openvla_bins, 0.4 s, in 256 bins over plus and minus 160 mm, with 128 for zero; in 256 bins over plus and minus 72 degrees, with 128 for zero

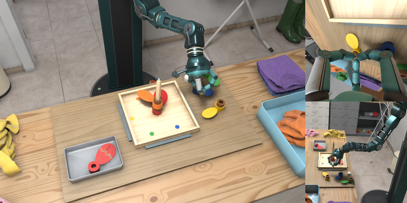R 206 -40 1132, 31 80 51, 26 -59 77, 7, tips 0 -13 136, 10 6 135, -10 6 135. Camera 966, 3 -62 -78

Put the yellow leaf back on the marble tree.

168 140 135 129 112 107 21 128 128 128 128 128 128 128 128 128
